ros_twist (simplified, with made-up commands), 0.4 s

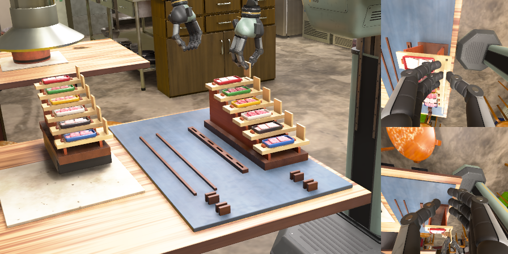R 450 -388 232, -6 25 -97, -97 -23 0, 15, tips 0 -17 145, 23 15 146, 0 15 146, -23 15 147. L 370 -88 217, 10 0 -99, -99 1 -10, 0, tips 0 10 146, 23 -16 147, 0 -7 146, -23 -16 147. Base. Camera 1160 1335 616, -35 -87 -35, -92 39 -5

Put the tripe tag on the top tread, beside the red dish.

right_twist: {linear: {x: 0.000, y: 0.000, z: 0.000}, angular: {x: 0.00, y: 0.00, z: 0.00}}
right_gripper: {position: 0.015}
right_thumb: {thumb_x: 0.000, thumb_y: 0.000, thumb_z: 0.000}
right_index: {index_x: 0.000, index_y: 0.000, index_z: 0.000}
right_middle: {middle_x: 0.000, middle_y: 0.000, middle_z: 0.000}
right_ring: {ring_x: 0.000, ring_y: 0.000, ring_z: 0.000}
left_twist: {linear: {x: 0.004, y: -0.002, z: -0.007}, angular: {x: 0.00, y: 0.00, z: 0.00}}
left_gripper: {position: 0.000}
left_thumb: {thumb_x: 0.000, thumb_y: 0.000, thumb_z: 0.000}
left_index: {index_x: 0.000, index_y: 0.000, index_z: 0.000}
left_middle: {middle_x: 0.000, middle_y: 0.000, middle_z: 0.000}
left_ring: {ring_x: 0.000, ring_y: 0.000, ring_z: 0.000}
cmd_vel: {linear: {x: 0.000, y: 0.000}, angular: {z: 0.000}}
